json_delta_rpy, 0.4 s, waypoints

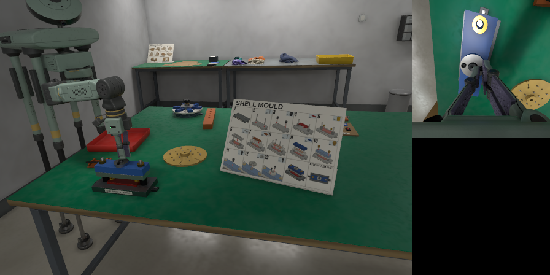R 832 -258 130, 1 0 -100, -53 85 0, 5. Base. Camera 1608 -820 552, -53 76 -38, 83 56 -5

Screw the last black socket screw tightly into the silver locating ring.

{"arm": {"position": {"x": -0.3, "y": 1.8, "z": 3.5}, "rotation": {"roll": 0.1, "pitch": 0.2, "yaw": 18.4}, "grip": 0.12}, "base": {"forward": 0.0, "left": -0.2, "turn_left": 0.0}}
